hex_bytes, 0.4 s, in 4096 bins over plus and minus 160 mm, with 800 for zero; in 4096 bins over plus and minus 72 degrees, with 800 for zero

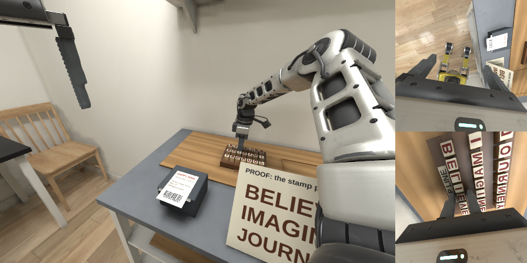R 194 340 545, 0 100 0, -38 0 -92, 28. L -191 39 141, 0 100 0, 78 0 62, 110. Base. Camera 395, 0 43 90, 100 0 0

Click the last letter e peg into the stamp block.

8058B454E8008008004DF800800800800800800000800800800
